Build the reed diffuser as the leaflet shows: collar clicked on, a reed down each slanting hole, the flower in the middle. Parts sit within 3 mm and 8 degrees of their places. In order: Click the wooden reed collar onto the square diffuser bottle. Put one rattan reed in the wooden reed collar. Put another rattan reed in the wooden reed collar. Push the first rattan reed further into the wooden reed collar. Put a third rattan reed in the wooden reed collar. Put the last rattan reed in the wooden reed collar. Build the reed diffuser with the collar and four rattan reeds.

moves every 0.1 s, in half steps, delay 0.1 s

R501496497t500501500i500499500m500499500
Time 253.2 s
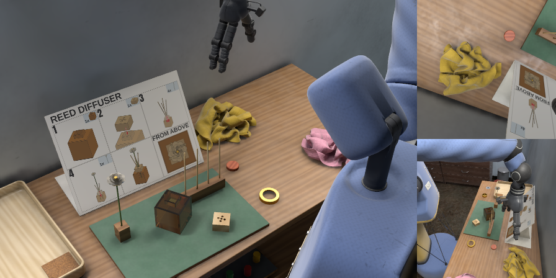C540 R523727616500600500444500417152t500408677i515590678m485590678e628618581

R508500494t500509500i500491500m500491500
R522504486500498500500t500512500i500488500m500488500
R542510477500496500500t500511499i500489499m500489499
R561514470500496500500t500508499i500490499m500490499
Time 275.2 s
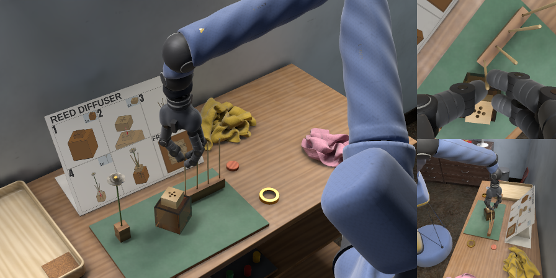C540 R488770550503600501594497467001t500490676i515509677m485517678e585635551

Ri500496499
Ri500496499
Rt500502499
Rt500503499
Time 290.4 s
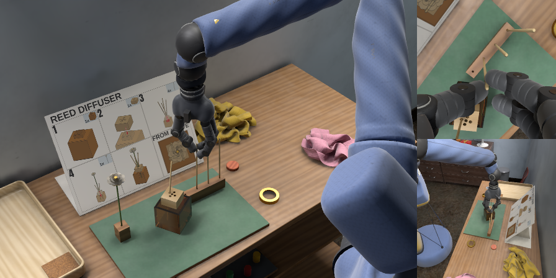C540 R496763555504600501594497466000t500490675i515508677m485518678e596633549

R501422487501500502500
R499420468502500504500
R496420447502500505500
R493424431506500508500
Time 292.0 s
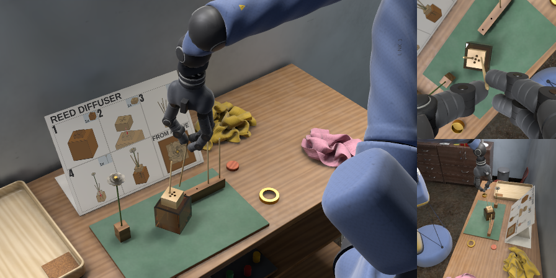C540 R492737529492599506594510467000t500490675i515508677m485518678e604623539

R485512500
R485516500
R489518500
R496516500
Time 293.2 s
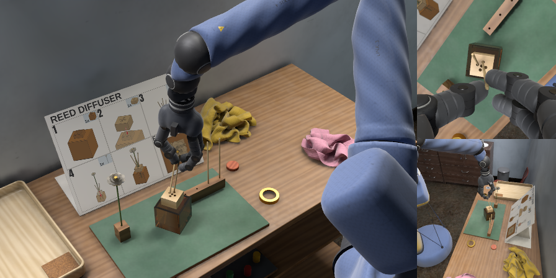C540 R485759531493600506594509467000t500490675i515508677m485518678e589630547

R497528497
R501512497
R501502497
hold
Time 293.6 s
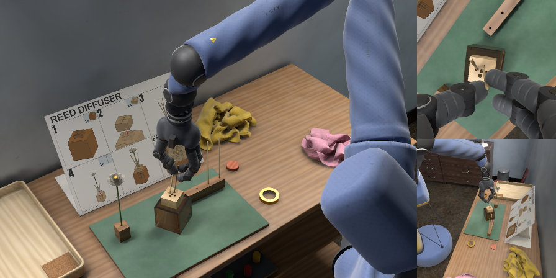C540 R484765532493600507594509467000t500490675i515508677m485518678e587632549

R501496497
hold
hold
Rt500500501i500501500
Rt500499500i500499500
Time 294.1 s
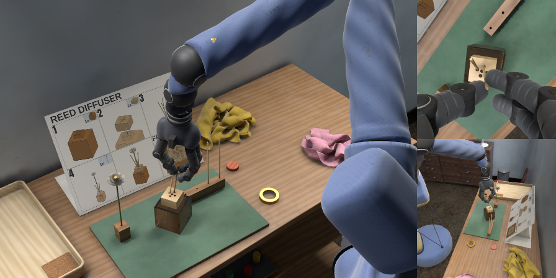C540 R484765532493600507594509467000t500490675i515508677m485518678e587632549

Rt500499500i500501500m500502500
Rt500497499i500502500m500503500
Rt500497500i500504500m500504500
Ri500503500m500501500
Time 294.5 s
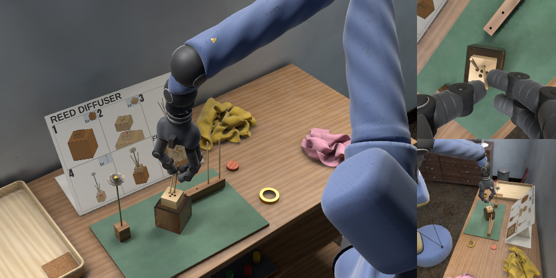C540 R484765532493600507594509467006t500487675i515510677m485520678e587632549

Rt500496500i500505500m500498500
Rt500495501i500505501m500497500
R501494497i500505501
R503482497
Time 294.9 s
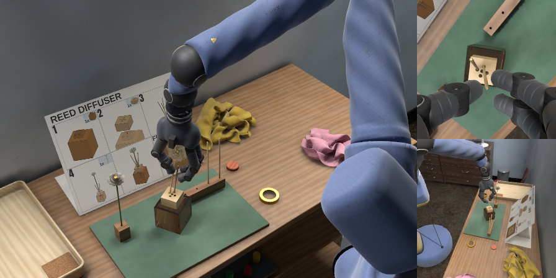C540 R484765532493600507594509467012t500483676i515516678m485518678e587632549

R506466495
R510452493500502500500t500499500
R509444496497506499500
R504460500495518498500
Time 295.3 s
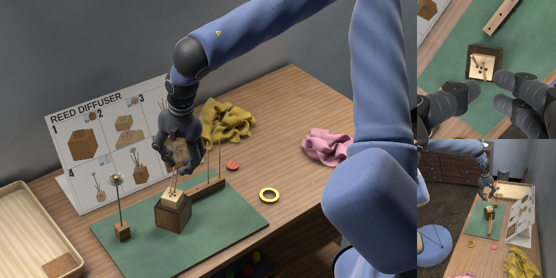C540 R485757531493600507593509465013t500482676i515517678m485518678e590629547

R500486504492528497500
R499500507491532495500
R499500507491534495500
R499498507492534497500
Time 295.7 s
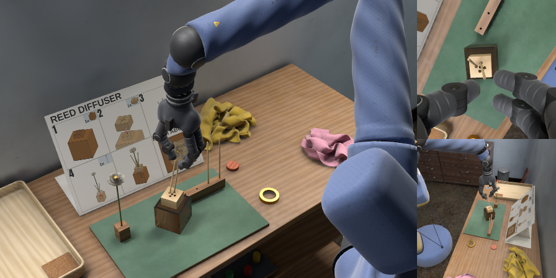C540 R485755533497600502584504446014t500481676i515517678m485518678e591629547

R501498506492534497500
R501498506491534495500
R499498507491534495500
R499500507492532497500
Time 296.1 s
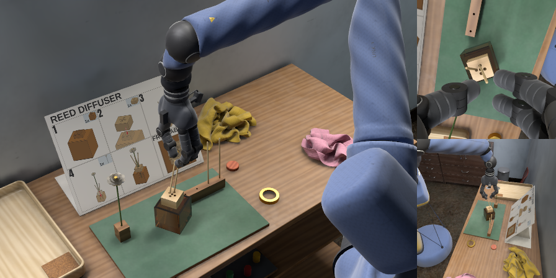C540 R485755535500600495564496424014t500481676i515517678m485518678e590633549

R500500509492532497500
R500500509490534498500
R501500506489534496500
R501498506491534495500
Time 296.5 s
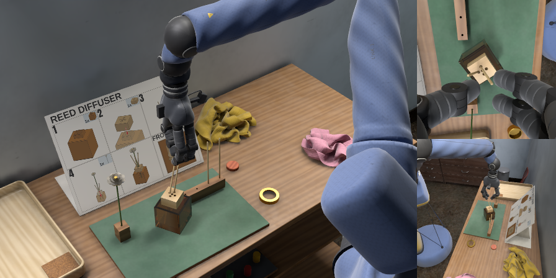C540 R485756537500599488545490411014t500481676i515517678m485518678e592637552

R499498507492534497500
R499500507492534497500
R501500506492532497500
R501500506492532497500
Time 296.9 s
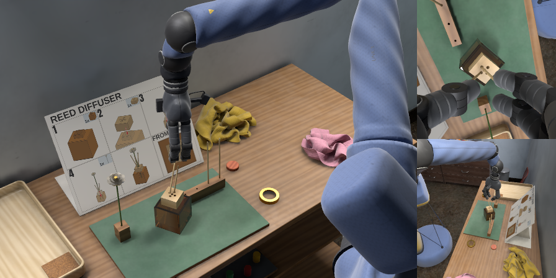C540 R484756539498598481518482403014t500481676i515517678m485518678e594643556

R501500508491534495500
R501500508491534495500
R499498507492532497500
R501498506492532497500
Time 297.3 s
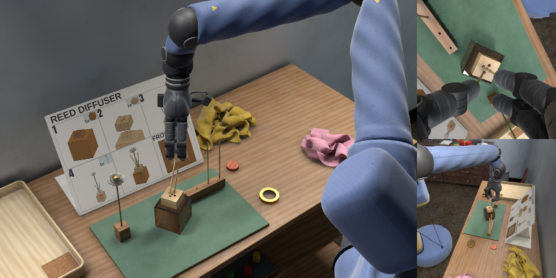C540 R484757541496597475491475404014t500481676i515517678m485518678e597650560

R501498506492534497500
R501500506490534498500
R501500506489534496500
R501500506491534495500
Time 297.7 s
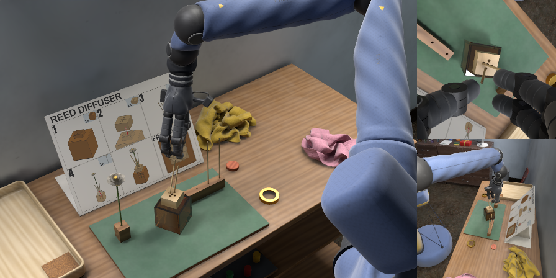C540 R484757543492595470469469410014t500481676i515517678m485518678e601656563

R501500506492532497500
R501500506492532497500
R501498506492532497500
R501498506492530497500
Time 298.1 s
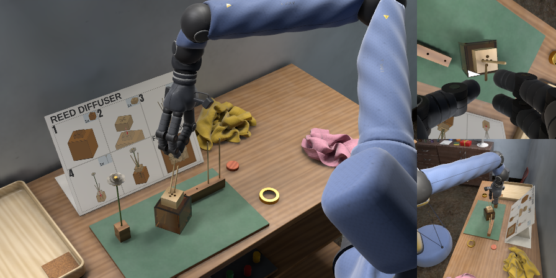C540 R483758545486593467444465425014t500481676i515517678m485518678e606667567

R500500504494528496500
R500506500497518497500
R498510495497508499500
R498506495
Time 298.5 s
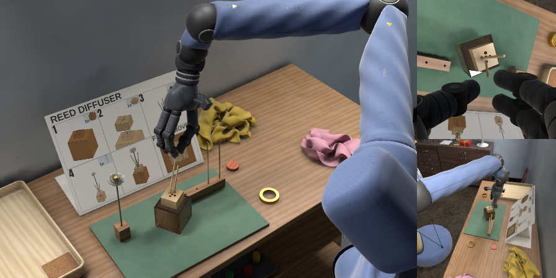C540 R483759546483592466433463435014t500481676i515517678m485518678e609672568

hold
hold
R499504494
R496514491499500498500
R493522490
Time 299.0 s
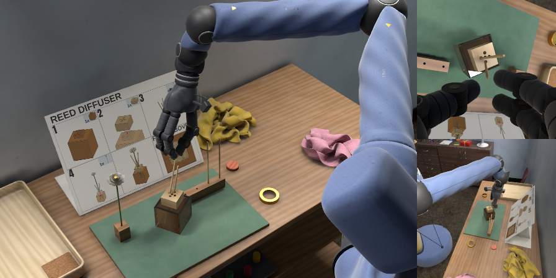C540 R482761545483592465433463436014t500481676i515517678m485518678e607673569

R492528488
R494524487
R498516490
R501508493
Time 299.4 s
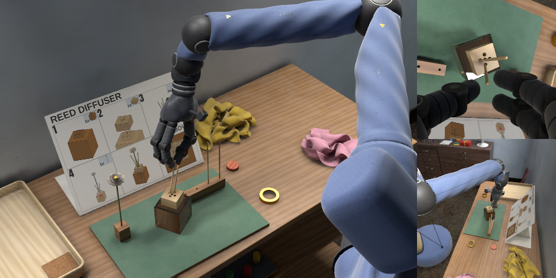C540 R481766543484592465433464436014t500481676i515517678m485518678e605674569

hold
R501496497500502500500
hold
hold
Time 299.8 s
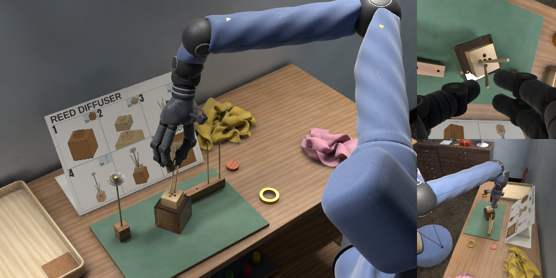C540 R481768543483592465432463436014t500481676i515517678m485518678e605675570

hold
R500498496
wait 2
R501496497
hold
Rt500509499i500491499
hold
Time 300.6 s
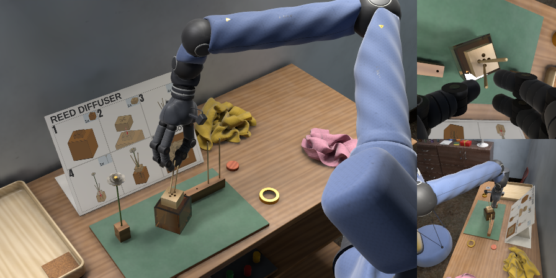C540 R480768543483592465432463436014t500481676i515517678m485518678e605675570

hold
hold
hold
hold
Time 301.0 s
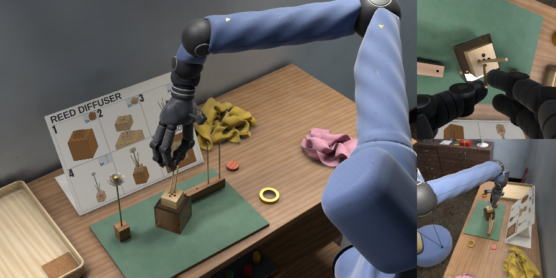C540 R480768543483592465432463436001t500490675i515509677m485518678e605675570

Rt500502500i500498499
Ri500497499
Ri500497498
Rt500502500i500497498
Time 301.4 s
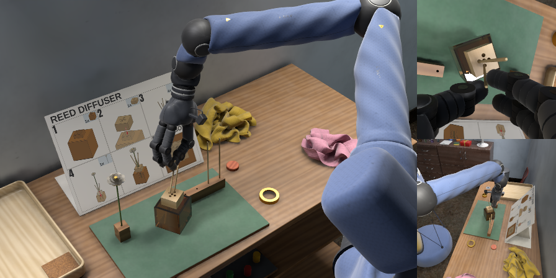C540 R480768543483592465432463436000t500490676i515509677m485518678e605675570

Rt500501500i500497498
Ri500497499
hold
Rt500499500i500500501
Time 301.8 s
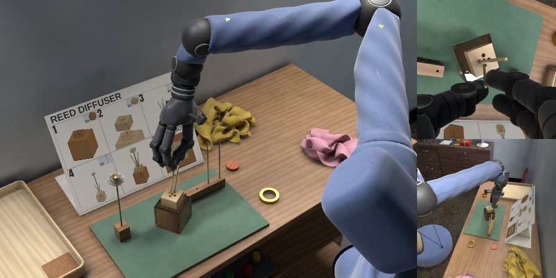C540 R480768543483592465432463436000t500491676i515508676m485518678e605675570

Rt500499500i500501500
Rm500501500
Rt500498500i500502499m500503500
Rt500497500i500503500m500504500
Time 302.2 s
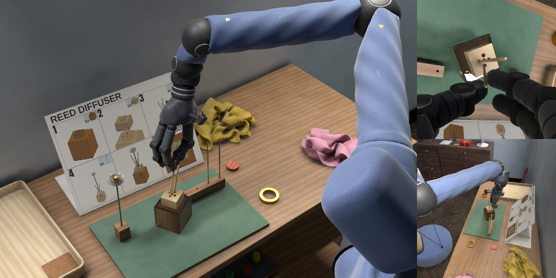C540 R480768543483592465432463436002t500490676i515509677m485518678e605675570

Rt500496500i500504500
Rt500494500i500504501m500501500
Rt500494500i500504501m500498500
Ri500504501m500496500
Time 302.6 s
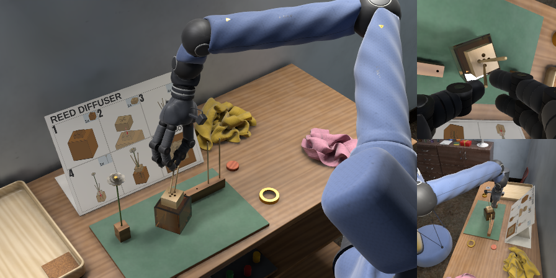C540 R480768543483592465432463436011t500484676i515513677m485521678e605675570

hold
hold
R504496498
Ri500501500
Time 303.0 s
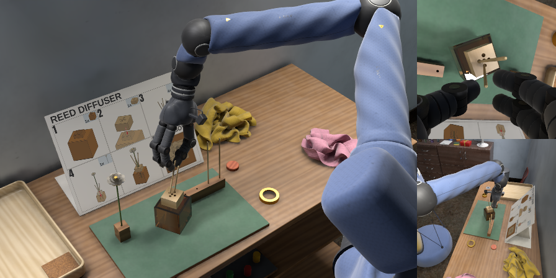C540 R480768543483592465432463436014t500481676i515516677m485518678e605675570

hold
hold
Rt500509499i500491499
hold
hold
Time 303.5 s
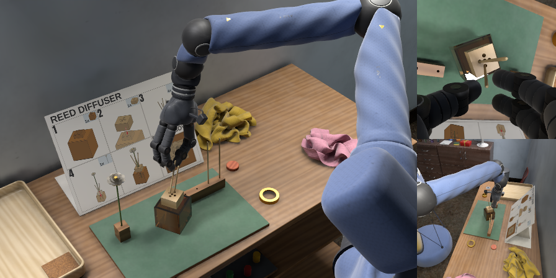C540 R481768543483592465432463436008t500485676i515513677m485518678e605675570

Rt500503500
hold
Ri500497499
hold
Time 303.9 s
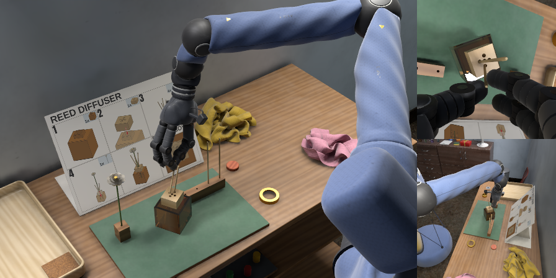C540 R481768543483592465432463436001t500490676i515509677m485518678e605675570

Ri500496499
Rt500501500i500496499
hold
Ri500496499
hold
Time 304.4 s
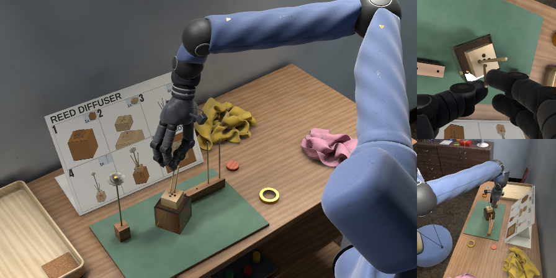C540 R481768543483592465432463436000t500490676i515508677m485518678e605675570

Ri500497499
Ri500499499
Rt500499500i500501500m500501500
Rt500497500i500502500m500503500
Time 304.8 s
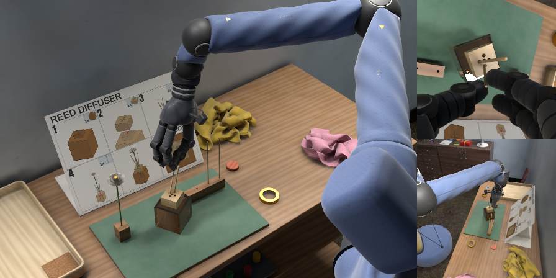C540 R481768543483592465432463436000t500490676i515509677m485518678e605675570

Rt500496500i500503500m500504500
Rt500496500i500504500
Rt500497500m500501500
Rt500495500i500505500m500497500
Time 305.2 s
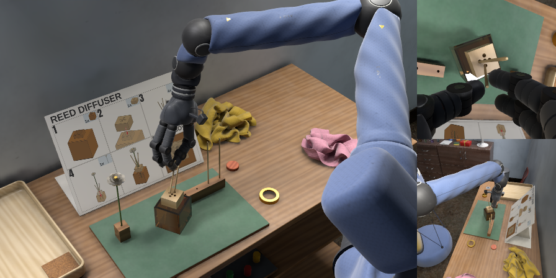C540 R481768543483592465432463436009t500486676i515513677m485521678e605675570

Rm500496500
Rt500497501i500504501
hold
R503498497
hold
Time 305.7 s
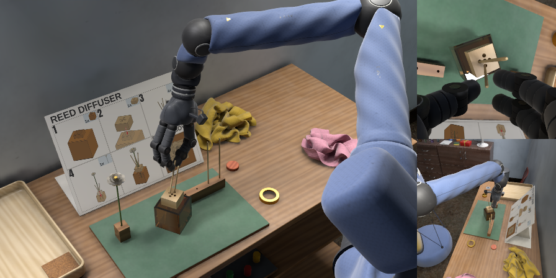C540 R481768543483592465432463436013t500481677i515517678m485517678e606675570

hold
hold
Rt500509499i500491499
hold
hold
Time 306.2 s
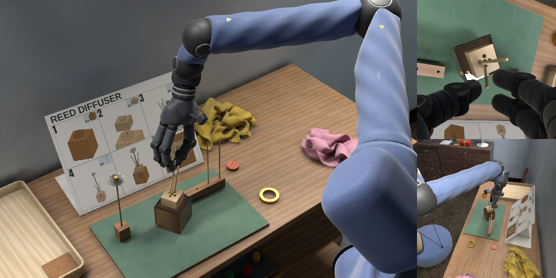C540 R481768543483592465432463436008t500486676i515514678m485517678e606675570

Ri500497499
Ri500498499
Rt500501499i500497498
hold
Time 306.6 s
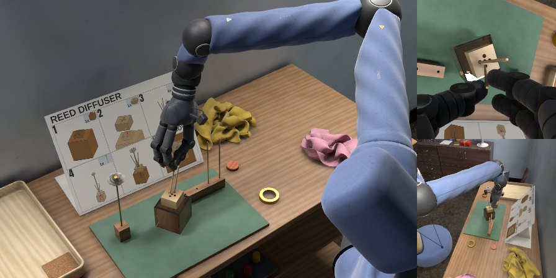C540 R481768543483592465432463436001t500490676i515509677m485517678e606675570

Ri500496498
Rt500501499
hold
Rt500502499
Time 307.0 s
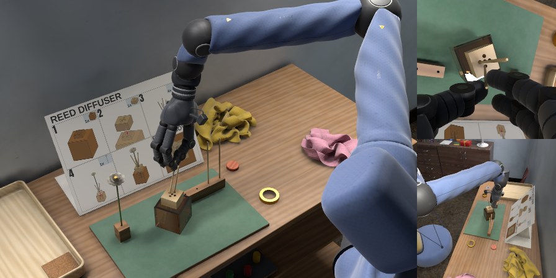C540 R481768543483592465432463436000t500490675i515508676m485517678e606675570

Rt500502500i500496499
R501496497
R500494496504500498500
R499492494505500498500
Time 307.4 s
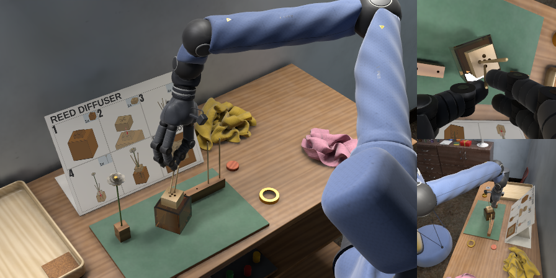C540 R481768543483592465432464436000t500490676i515508677m485517678e606675570

R498490490506498495500
R496490491508498494500
R496490491511500495500
R498490490511500495500
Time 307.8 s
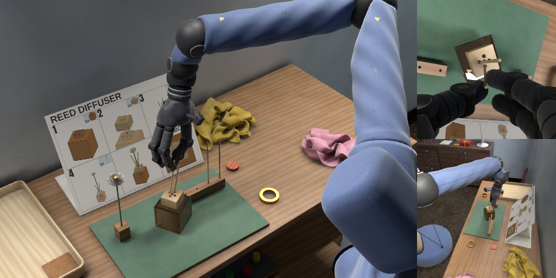C540 R480766541488595472431471434000t500490676i515508677m485517678e600665567

R497490488510500493500
R495492489510500493500
R495496489510500493500
R498500490507500497500
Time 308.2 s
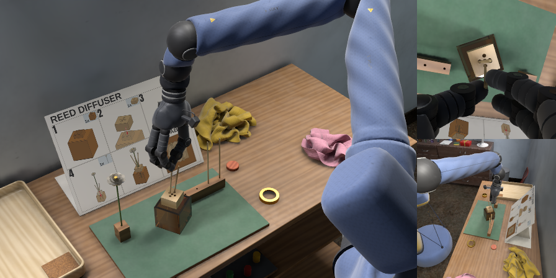C540 R479766540492597478430479432000t500490676i515508677m485517678e595658564

R499498494504500498500
hold
R501498497t500500499i500501500
Ri500502500
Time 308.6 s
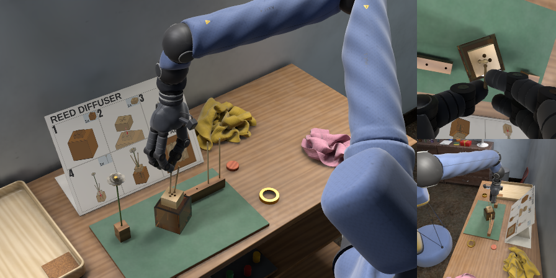C540 R478766539494598481430482431000t500490676i515508677m485517678e591655563

hold
Rt500500501i500499500
Ri500499500m500501500
Rt500498501i500501500m500503500
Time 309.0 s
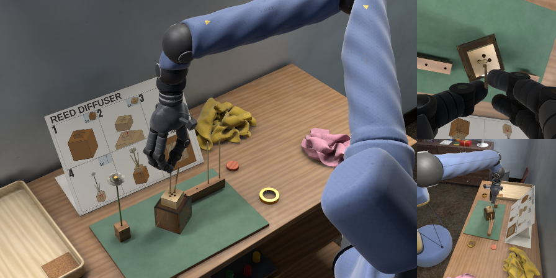C540 R478766539494598481430482431001t500490676i515509677m485517678e591655563

Rt500496500i500503500m500504500
Rt500496500i500504500
Rt500494500i500505500m500501500
Ri500505501m500498500
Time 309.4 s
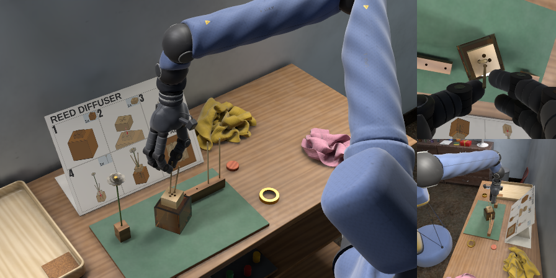C540 R478766539494598481430482431008t500486676i515512677m485521678e591655563

Rt500496500i500504501m500497500
R503494497i500503501
R504484498
R503470503
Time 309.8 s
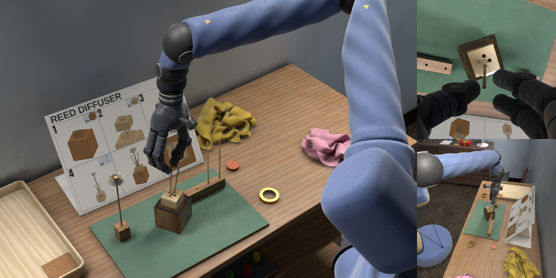C540 R479765539494598481430482431014t500481676i515516678m485518678e591655563

R506452508
R511444510503496501500
R522462519504486500500
R534484531506476499500
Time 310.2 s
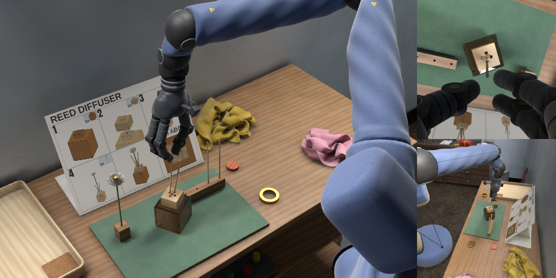C540 R481756543494598482433483428014t500481676i515517678m485518678e596651561

R539500537508472499500e512480488
R540504539510470498500e508456474
R541504537510468498500e508458474
R543504538511468500500
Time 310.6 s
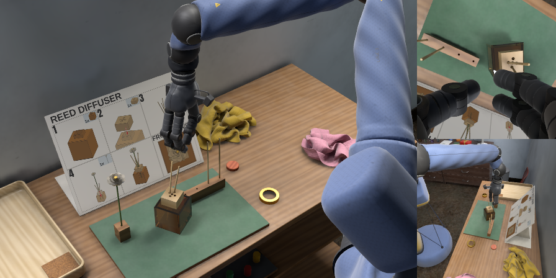C540 R490757552499599487452488413014t500481676i515517678m485518678e599643556

R544506539511468500500
R541506538510470498500
R537506534510472498500
R531504525508478499500
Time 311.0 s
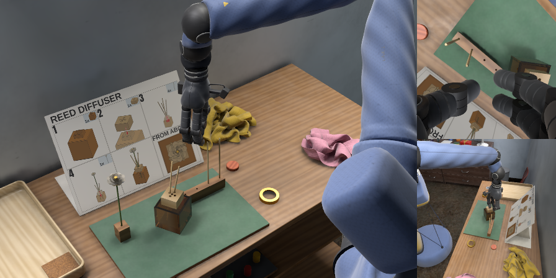C540 R499759561501600494473494404014t500481676i515517678m485518678e604641554

R522508514506486499500
R511510506504492500500
R503508501
hold
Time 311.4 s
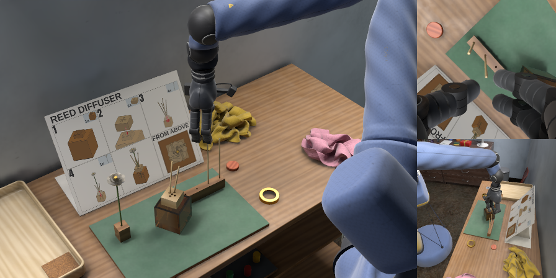C540 R502761563502600496481497402014t500481676i515517678m485518678e605641554

R501496497
hold
R503496497
hold
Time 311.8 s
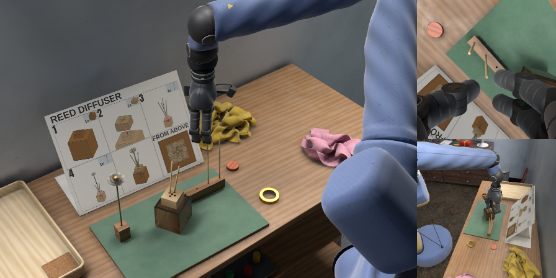C540 R502761563502600497480497402014t500481676i515517678m485518678e605641554

R501502497
R501510497
R501520497
R501528497
